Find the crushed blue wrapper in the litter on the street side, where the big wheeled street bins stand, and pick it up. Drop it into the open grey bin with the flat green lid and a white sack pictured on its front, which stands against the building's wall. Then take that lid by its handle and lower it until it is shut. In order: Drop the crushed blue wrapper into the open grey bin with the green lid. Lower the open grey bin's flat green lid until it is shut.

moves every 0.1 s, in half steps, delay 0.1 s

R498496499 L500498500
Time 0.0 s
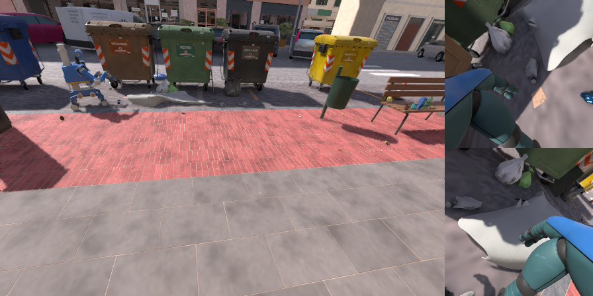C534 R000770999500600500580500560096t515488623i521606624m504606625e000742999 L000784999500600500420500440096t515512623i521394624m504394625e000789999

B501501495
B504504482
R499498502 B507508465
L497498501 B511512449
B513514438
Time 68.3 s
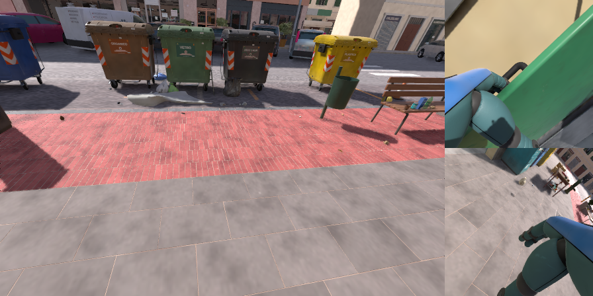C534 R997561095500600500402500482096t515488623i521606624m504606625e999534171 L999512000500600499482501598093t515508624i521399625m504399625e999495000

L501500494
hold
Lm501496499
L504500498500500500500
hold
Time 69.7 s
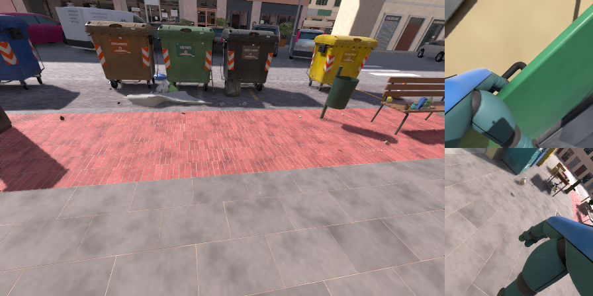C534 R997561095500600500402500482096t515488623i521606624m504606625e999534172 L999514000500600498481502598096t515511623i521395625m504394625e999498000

L490528584496500500500t500507497i500494497m500490495
L486538594494500499500i500494497m500490494e559554534
L485546600491500499500t500508495i500490494m500486491e557552538
L485550600491500499500t501501499i500494496m500490494e551550539
L486554599491500499500t500506497i500487490m500483489e546550541
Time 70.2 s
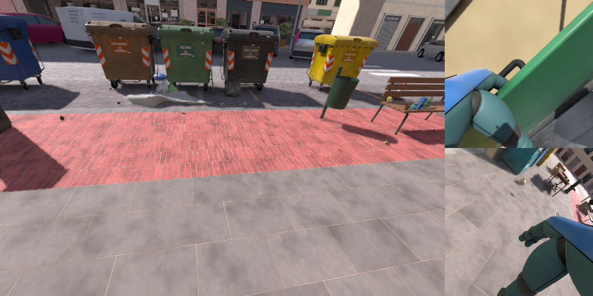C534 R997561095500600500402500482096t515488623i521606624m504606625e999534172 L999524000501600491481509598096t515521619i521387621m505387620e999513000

L487558597492500498500t501504498i500493494m500490495
L487564592490500497500t500508495i500487485m499482487
L488568588488500497500t500504497i500498498m499489493
L488572583487500499500t501508493i500494496m499483486
L490574580485500498500t499507494i500497499m499486488e529528541
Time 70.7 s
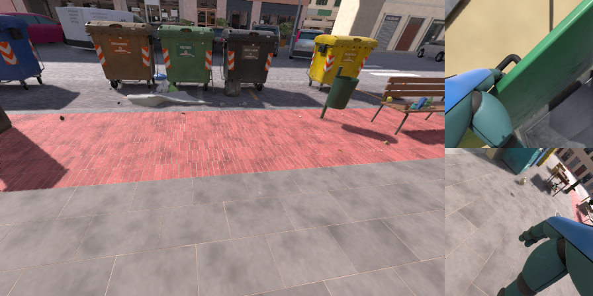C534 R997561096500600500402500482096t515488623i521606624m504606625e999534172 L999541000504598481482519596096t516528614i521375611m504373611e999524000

L489576577485500498500t500507493i500495496m500486486
L491576574485500498500i500497497
L492578569485500498500t500503496i500498497m500489490
L492580565483500497500i500500499m499490492e509520524
L492582560481500496500m499491494e504518516
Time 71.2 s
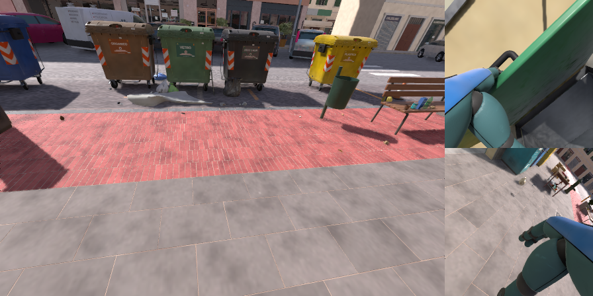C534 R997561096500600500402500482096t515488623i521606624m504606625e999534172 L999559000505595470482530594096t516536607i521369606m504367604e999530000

L494582557481500496500m500492496e497524512
L494584554481500496500i500501501m500494497e490534513
L493586552481500496500m499495497e484540511
L495590548483500497500i500501502m499496498e480544514
L495590544482500499500m500496498e476550516
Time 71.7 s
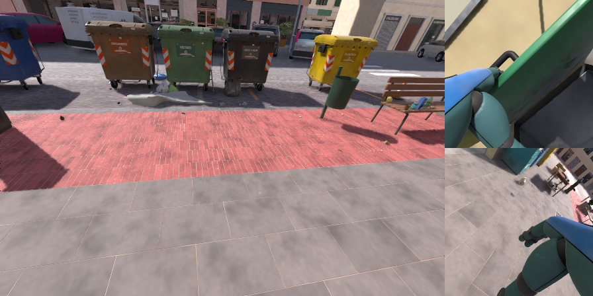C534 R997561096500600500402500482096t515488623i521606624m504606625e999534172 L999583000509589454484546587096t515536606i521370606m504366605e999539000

L496594542482500499500m500496498e473554521
L497594537483500497500m500496498e473558530
L497596533483500497500m500496497e473568554
L497596528483500497500i500500499m499495497e471568557
L499598525483500497500m500495497e465560547
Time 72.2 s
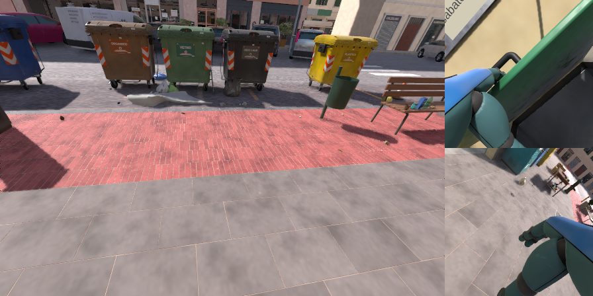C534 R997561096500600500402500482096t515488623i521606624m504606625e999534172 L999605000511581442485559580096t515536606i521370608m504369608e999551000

L499598521483500497500e457552533
L500600516485500498500e452548530
L499600513485500498500e445548530
L501594510487500499500e444544528
L502588508487500499500e443540527
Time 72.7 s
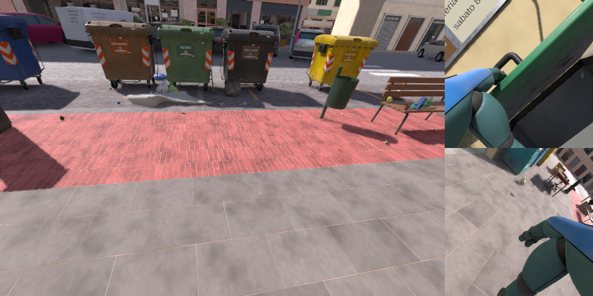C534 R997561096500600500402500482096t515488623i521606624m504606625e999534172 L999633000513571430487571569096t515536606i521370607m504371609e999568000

L502576504489500498500m499493495
L502566501491500499500
L503556499493500500500m499492494
L503546499496500500500
L504538498496500500500m500491494
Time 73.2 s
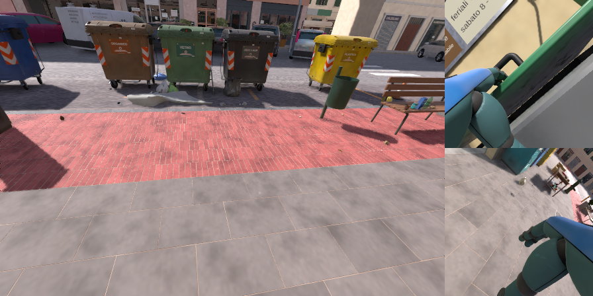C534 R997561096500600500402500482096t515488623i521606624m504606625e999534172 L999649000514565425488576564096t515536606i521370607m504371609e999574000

L504528498496500500500
L505518496m500489493
L504514498498498499500
L504508498m499490493
L502504497497500501500m499491493
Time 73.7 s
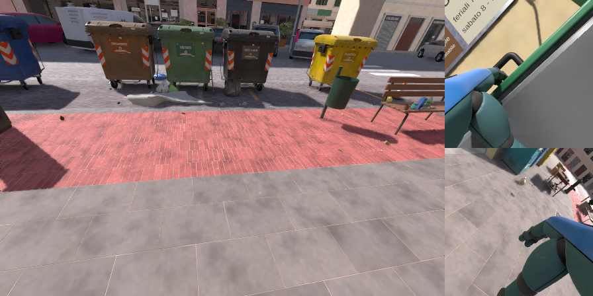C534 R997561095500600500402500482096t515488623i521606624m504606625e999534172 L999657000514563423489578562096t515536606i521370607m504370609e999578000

L504502498
L504502498
L504504498
L504504498497498501500
L504504498496498500500
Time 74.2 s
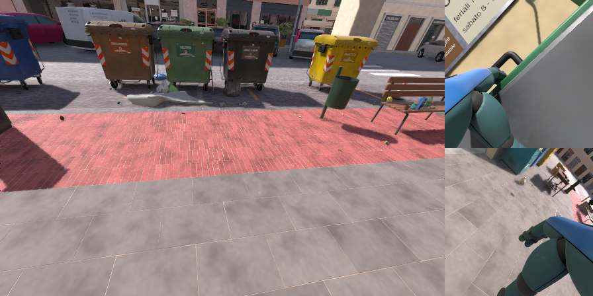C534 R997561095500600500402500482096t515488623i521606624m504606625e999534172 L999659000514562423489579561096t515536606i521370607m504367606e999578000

L503506499m499495496
Lm499497498
Li500500501m499499500
Lm500501501
Lm500504502
L503500499i500502501m501506504
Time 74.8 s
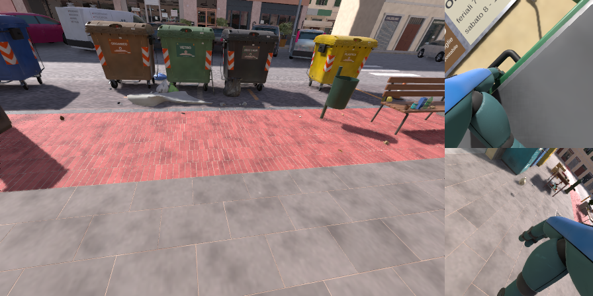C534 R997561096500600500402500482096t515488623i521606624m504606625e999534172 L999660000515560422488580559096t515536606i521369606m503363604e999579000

hold
hold
L500496516m500502501
L496494535i499502502m500502501
L495488553i499502502m500502501
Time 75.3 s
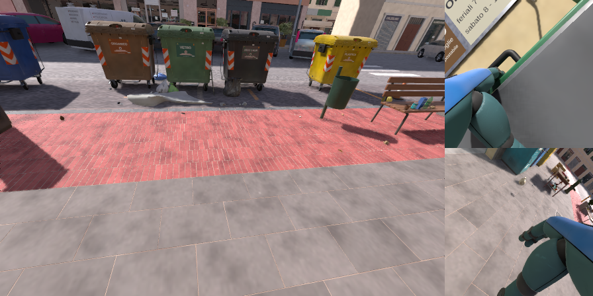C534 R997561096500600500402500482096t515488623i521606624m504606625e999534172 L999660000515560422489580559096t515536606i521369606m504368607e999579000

L492478560
L490454564i500501500
L490432561i501499499
L493422556e565486515
L496426546e556486519
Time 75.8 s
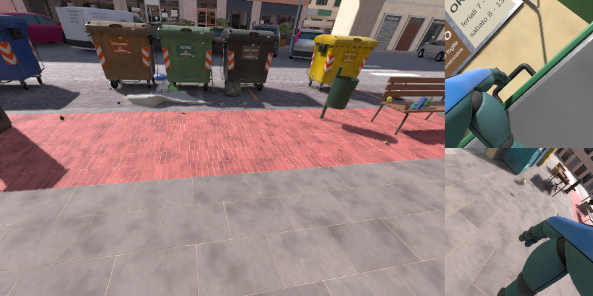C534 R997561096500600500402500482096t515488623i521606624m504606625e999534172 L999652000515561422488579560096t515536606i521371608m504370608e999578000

L496436535e544488516
L495448527
L498470515
hold
L501498498m500499500
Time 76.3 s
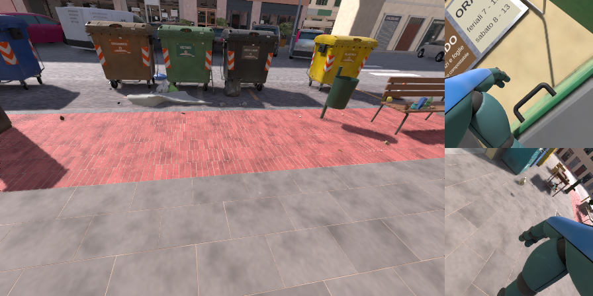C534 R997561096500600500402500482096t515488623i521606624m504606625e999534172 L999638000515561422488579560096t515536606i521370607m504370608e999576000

hold
hold
hold
hold
L504496498
hold
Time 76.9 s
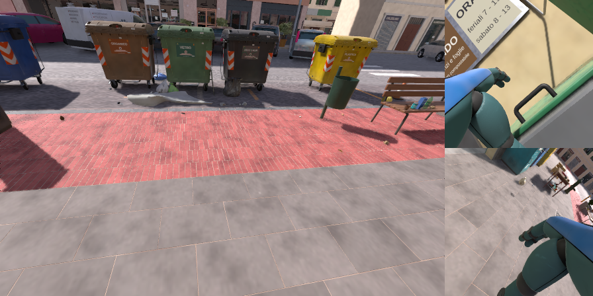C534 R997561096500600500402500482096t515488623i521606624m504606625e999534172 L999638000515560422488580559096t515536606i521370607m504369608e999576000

hold
hold
hold
hold
hold
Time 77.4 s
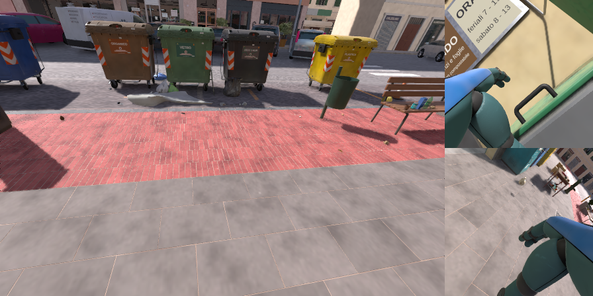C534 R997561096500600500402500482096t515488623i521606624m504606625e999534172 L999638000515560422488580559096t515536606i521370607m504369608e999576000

hold
hold
hold
hold
hold
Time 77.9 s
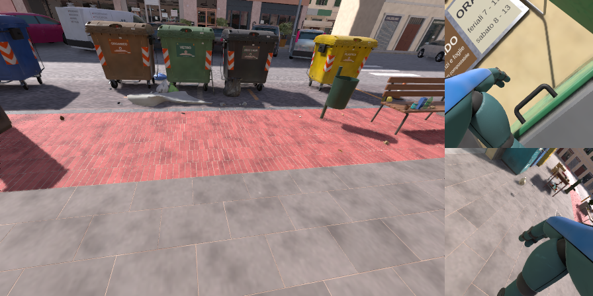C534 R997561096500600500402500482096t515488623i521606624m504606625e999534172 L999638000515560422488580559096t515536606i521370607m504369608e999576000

done
